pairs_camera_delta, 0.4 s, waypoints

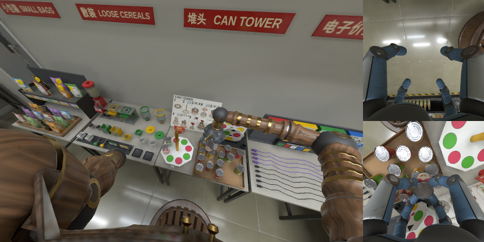R 205 154 845, 0 66 75, -4 -75 66, 45, tips 0 -32 178, 33 0 177, 0 32 177, -32 0 177. L -750 477 785, 0 65 76, 89 -34 29, 120, tips 0 70 179, 69 0 179, 0 -69 179, -69 0 179. Base. Camera 934, 0 -65 -76

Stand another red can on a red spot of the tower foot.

R: position x=-108 y=-70 z=+71 rotation rx=+0.4 ry=+7.3 rz=+9.0 grip=-15 thumb thumb_x=+0 thumb_y=+18 thumb_z=-8 index index_x=-26 index_y=+0 index_z=-13 middle middle_x=+0 middle_y=-25 middle_z=-12 ring ring_x=+26 ring_y=+0 ring_z=-13 | L: position x=+0 y=+0 z=+0 rotation rx=+0.0 ry=+0.0 rz=+0.0 grip=+1 thumb thumb_x=+0 thumb_y=+0 thumb_z=+0 index index_x=+0 index_y=+0 index_z=+0 middle middle_x=+0 middle_y=+0 middle_z=+0 ring ring_x=+0 ring_y=+0 ring_z=+0 | base forward=+0 left=+0 turn_left=+0.0
